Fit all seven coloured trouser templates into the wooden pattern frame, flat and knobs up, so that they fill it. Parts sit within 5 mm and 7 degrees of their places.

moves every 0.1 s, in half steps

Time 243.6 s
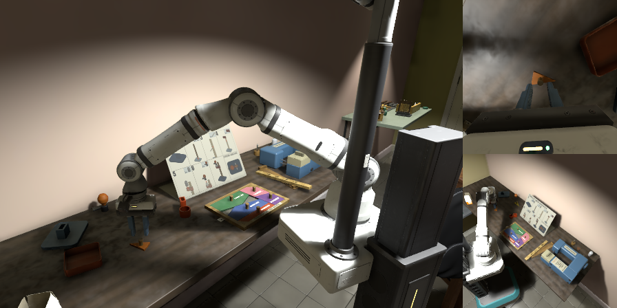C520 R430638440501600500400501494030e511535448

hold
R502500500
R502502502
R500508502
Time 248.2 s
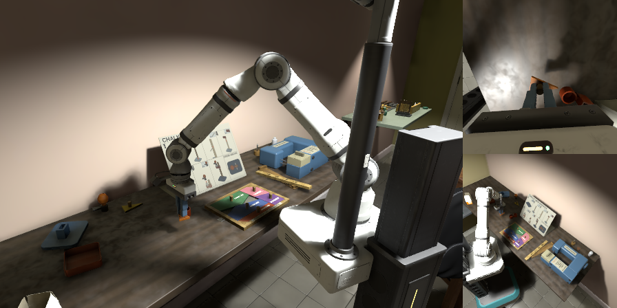C520 R461633463500600500433500574013e529511459

R544496533500538498500
R544496533500538498500
R544498533500538500500
R544500533500538500500
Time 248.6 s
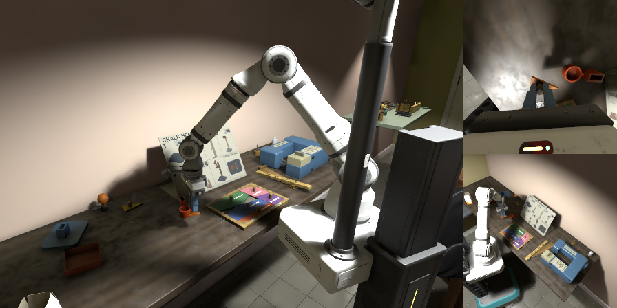C520 R471633470500600500456500590013e534507463

R546500531500538500500
R544500533500540498500
R544500533500538500500
R544500533500538500500
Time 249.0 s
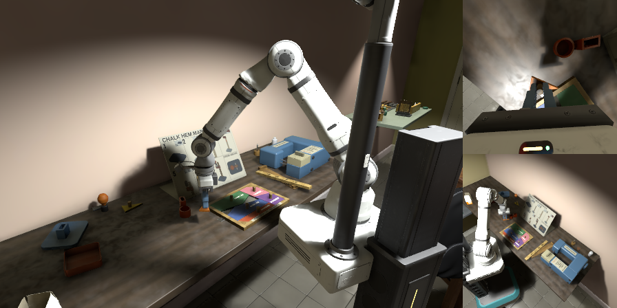C520 R480633476500600499482501598013e539503466

R544502533500538500500
R544502533502538498500
R544504533500538498500
R544506533500538500500
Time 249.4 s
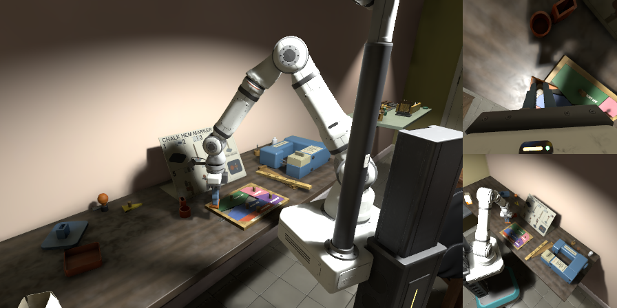C520 R489633483501600500510500600013e543501469

R542508533500538500500
R542512531500538500500
R538518528500538500500
R533524524500534500500
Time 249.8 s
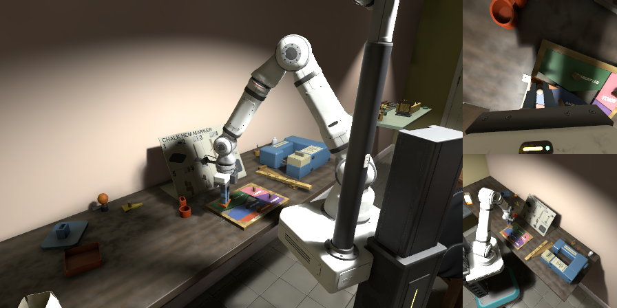C520 R497636489500600499536500593013e546500473

R519524515500526500500
R508520506500518500500
R502510500
hold
